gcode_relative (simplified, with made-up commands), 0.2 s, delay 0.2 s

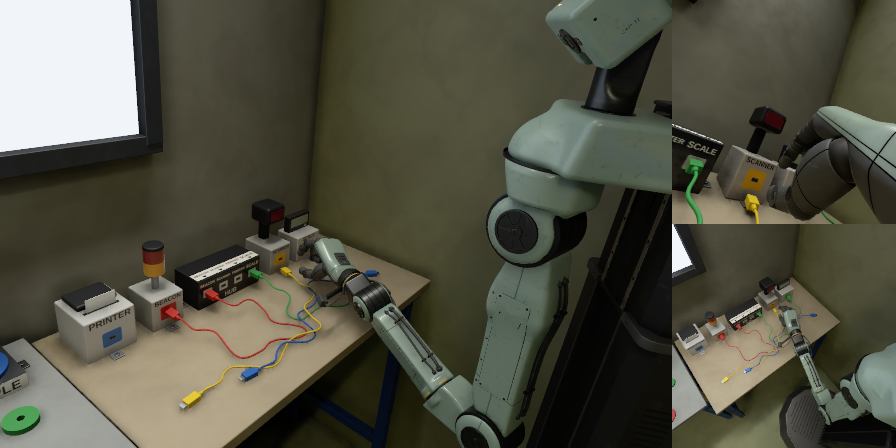R 519 -352 76, 67 -50 -54, 27 -52 81, 14, tips 20 33 149, 21 80 150, 8 52 90, -13 48 80. Base. Camera 283 722 666, 14 -91 -40, -98 -19 10

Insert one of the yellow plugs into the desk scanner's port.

G91 G1 X2.1 Y-0.4 Z-1.8 A4.4 B-2.6 C-4.6 S14.2
